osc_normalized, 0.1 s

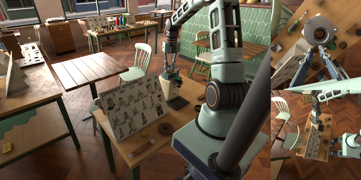R 486 -212 271, -1 0 -100, -50 -87 1, 23. Base. Camera -136 486 734, 68 -46 -57, -58 -82 -3

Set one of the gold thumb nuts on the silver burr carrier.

[0.000, 0.000, -0.011, 0.000, 0.000, 0.000, 0.79, 0.000, 0.000, 0.000]
